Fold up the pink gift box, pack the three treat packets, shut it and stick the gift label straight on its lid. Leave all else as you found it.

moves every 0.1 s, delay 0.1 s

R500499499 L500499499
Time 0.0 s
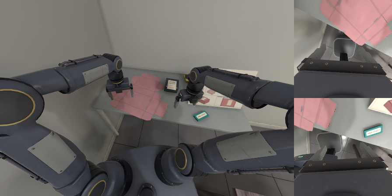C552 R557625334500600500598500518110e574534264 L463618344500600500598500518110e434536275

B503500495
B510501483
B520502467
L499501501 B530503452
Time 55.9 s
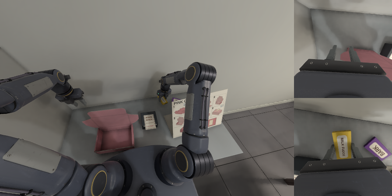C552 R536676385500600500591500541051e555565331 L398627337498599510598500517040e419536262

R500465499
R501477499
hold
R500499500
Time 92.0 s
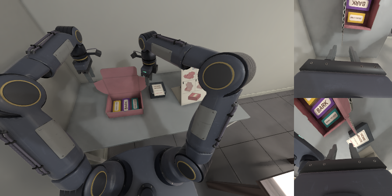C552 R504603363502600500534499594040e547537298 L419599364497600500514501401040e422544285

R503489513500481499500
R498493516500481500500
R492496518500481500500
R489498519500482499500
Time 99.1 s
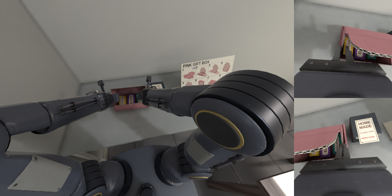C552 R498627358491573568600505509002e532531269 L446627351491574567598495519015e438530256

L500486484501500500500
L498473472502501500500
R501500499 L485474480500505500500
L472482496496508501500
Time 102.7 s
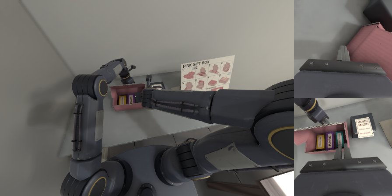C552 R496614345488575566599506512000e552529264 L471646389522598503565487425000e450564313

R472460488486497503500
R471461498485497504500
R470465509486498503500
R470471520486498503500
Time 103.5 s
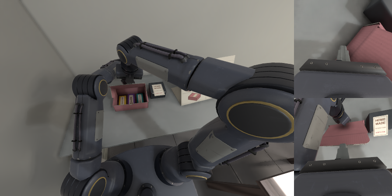C552 R476591349479591537598517514000e544530272 L471646389522598503565487425000e450564313

R500499499
hold
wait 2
Re502501504
hold
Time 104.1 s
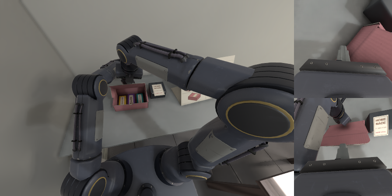C552 R476591349479591537598517514000e543530272 L471646389522598503565487425000e450564313

Re505501507
R500503501
R500507503500501500500
R498507501
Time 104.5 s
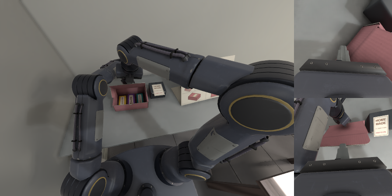C552 R476592350479591537598517513000e545530275 L471646389522598503565487425000e450564313

R499505499
R501506496
R501509493
R501513489503500500500
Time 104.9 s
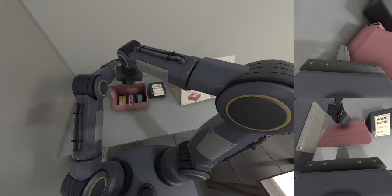C552 R475595349479591537598517513000e544530275 L471646389522598503565487425000e450564313

R501519484505501500500
R502524485505501501500
R502527487506501501500
R502530493505501500500
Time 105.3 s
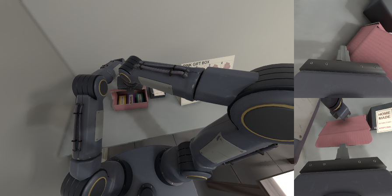C552 R476602343478588543598518513000e547530272 L471646389522598503565488425000e450564313

R501532498504501500500
R500532505504501501500 L499501496501502501500
R499530507504501501500 L498503496504504502500
R499530508507502500500e467502493 L498503497505505503500
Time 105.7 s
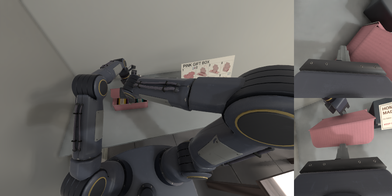C552 R476615342478585549598518513000e544530270 L470646389521598505564490424000e450564313

R498530510512502501500 L499502498505505503500
R498528512515502502500 L500503499505504504500
R498524512514503502500 L501503499506505504500
R499515507509502501500 L502503501509507506500
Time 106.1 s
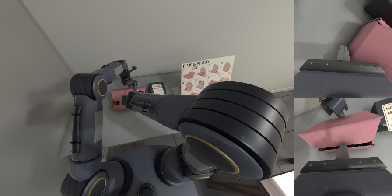C552 R475627347478575563598517513000e526532264 L470647390517598510559499419000e451561311

R500508502 L501504502512509509500
R501505500501500500500 L501506503512510510500
R501505500 L502507503512509510500
R500504500 L501507504512508510500
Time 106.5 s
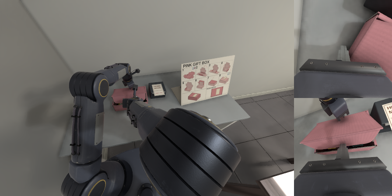C552 R475631348479571567598517513000e512536257 L470648392507597524547518413000e455558308

R501503498 L501507504511508510500
R502497487 L501507502508505506500
R503490476
R502492480
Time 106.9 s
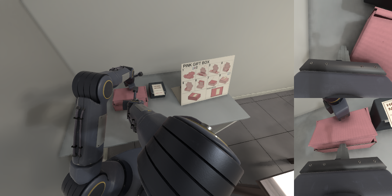C552 R476631344479571567598517513000e512537254 L470648393499594534536532413000e459556305

R501496491
hold
hold
R509496501500494495540 L500484494
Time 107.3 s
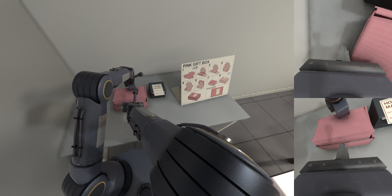C552 R476630341479571567598517513000e516536250 L470649393499594535536532413000e459556305

R517492503500488490540 L500464489501500501528
R522490503501486489540 L500453486501501500500
R521490503501485488540 L500458481499502499500
R521491503501485488529 L501471471495506497500e486481479
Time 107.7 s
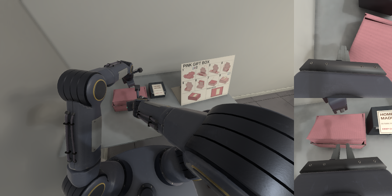C552 R483627342478573564596504529026e527532255 L470634388500594535535532412000e457549298

R521491504500486488500 L503486462491509495500e481485482
R521492504500486488500 L502492457489511493500e477488484
R520492505501486488500 L502494455488511493500
R520494504501486488500 L502499458488511494500
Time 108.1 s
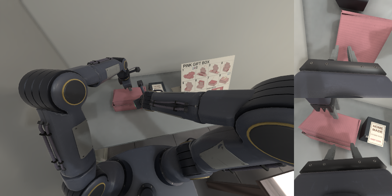C552 R492623344477577559586487549048e547529265 L471628372511597522525518405028e449542289

R520495505500485488500 L501507463489510494500
R519497507500486488500 L501517478493506496500
R518499508501486488500 L501523491496503498500
R517500508501486488500 L500522496498502499500
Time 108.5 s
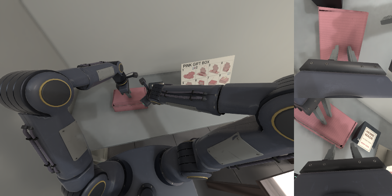C552 R501622347479581555570473566048e559530269 L471632360520598507514504401028e442540286

R518502509501485488500 L499514498499501499500
R517503510501485488500 L497495499501500493500
R516504511501486488500 L494480499502500487500
R515505511500486488500 L483479504502500486500
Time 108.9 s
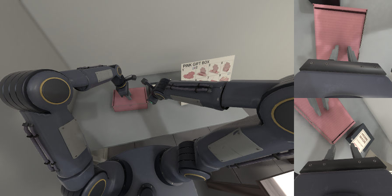C552 R508623352482584552547461579048e562531271 L471634359527596506513503401028e440542288

R516507512500486488500 L474486509502501487500
R516509514501485487500 L469489513502501487500
R515509513501485488500 L469490513502500487500
R515508513501485488500 L468490512502500487500
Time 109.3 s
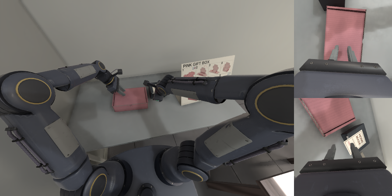C552 R515626358487586549521455587048e560531275 L460628363546588509513503401028e428543287

R516508513501486488500 L470490511502500488500
R515508512501486489500 L482493506501500492500
R514508512500487489500 Le499503504
R509505508500492493500
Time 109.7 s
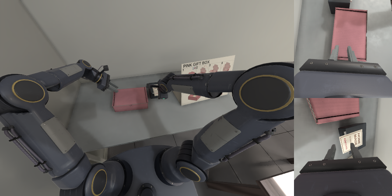C552 R522630364492588547494453588048e557532280 L450625367559580510513503401028e419547289

R504501502501497498500
R501499499
hold
hold
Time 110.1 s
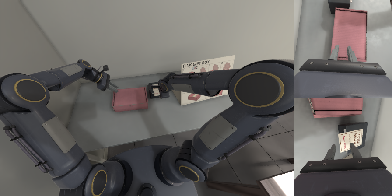C552 R524631365493588547488453587048e556532282 L450625367558581510513503401028e420547289

R500510508
R500519515500499499500
R500513514
R500500509500499500482
